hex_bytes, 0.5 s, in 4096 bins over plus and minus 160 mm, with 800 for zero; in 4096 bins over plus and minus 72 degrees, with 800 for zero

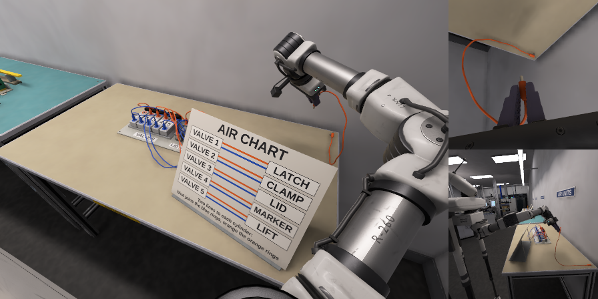R 298 340 596, 59 77 24, -37 0 93, 10. Base. Camera 592, 0 69 73, 100 0 0

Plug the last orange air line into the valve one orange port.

800800800800800800FF3870A0B800
